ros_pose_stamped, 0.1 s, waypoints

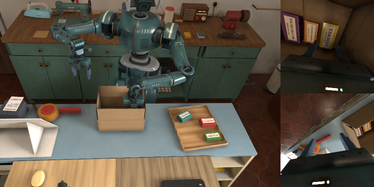R 450 -216 240, 0 0 -100, 1 100 0, 80. L 504 115 99, 1 0 -100, -35 94 0, 60. Base. Camera 1307 334 1056, -70 -16 -69, -28 96 6
right_pose: {position: {x: 0.4502, y: -0.2162, z: 0.2404}, orientation: {x: -0.003, y: -1.000, z: 0.000, w: 0.000}}
right_gripper: {position: 0.0799}
left_pose: {position: {x: 0.5037, y: 0.1149, z: 0.0989}, orientation: {x: -0.180, y: 0.984, z: 0.001, w: 0.003}}
left_gripper: {position: 0.0603}
base: {forward: 0.0000, left: 0.0000, turn_left: 0.000}

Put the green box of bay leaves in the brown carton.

right_pose: {position: {x: 0.4508, y: -0.2171, z: 0.2407}, orientation: {x: -0.006, y: -1.000, z: 0.000, w: 0.000}}
left_pose: {position: {x: 0.5013, y: 0.1244, z: 0.1977}, orientation: {x: -0.180, y: 0.984, z: 0.002, w: 0.003}}
base: {forward: -0.0001, left: 0.0003, turn_left: 0.000}
